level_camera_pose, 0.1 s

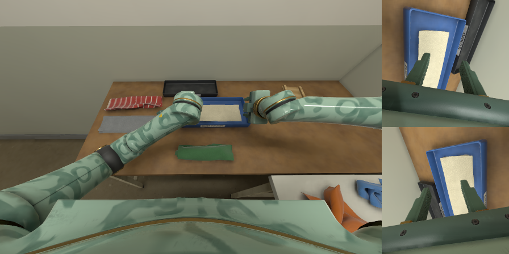R 235 409 354, 2 75 66, 2 66 -75, 53. L -12 410 352, 0 75 67, 1 -67 75, 53. Base. Head 0 58. Camera 546, 0 85 53, 100 0 0
R559602338502575566502566425053 L497603338500575567501433575053 B500500500 E500500

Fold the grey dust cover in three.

R558602338 L497602338499574567501433574053
